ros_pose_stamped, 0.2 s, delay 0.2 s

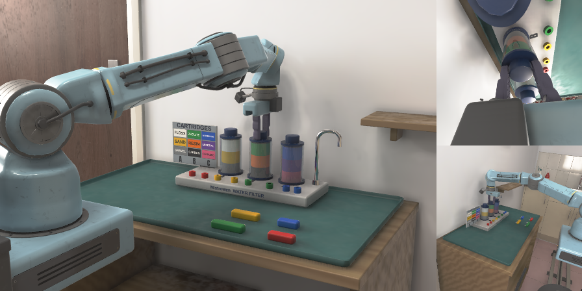R 760 -82 155, 0 -1 -100, -100 8 0, 34. Base. Camera -559 -722 445, 84 50 -22, 51 -86 0
pose: {position: {x: 0.7604, y: -0.0819, z: 0.1547}, orientation: {x: 0.679, y: -0.734, z: 0.003, w: 0.001}}
gripper: {position: 0.0344}
base: {forward: 0.0000, left: 0.0000, turn_left: 0.000}

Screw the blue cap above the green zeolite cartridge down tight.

pose: {position: {x: 0.7590, y: -0.0837, z: 0.1557}, orientation: {x: 0.604, y: -0.797, z: 0.003, w: -0.003}}
gripper: {position: 0.0287}
base: {forward: 0.0000, left: 0.0002, turn_left: 0.000}
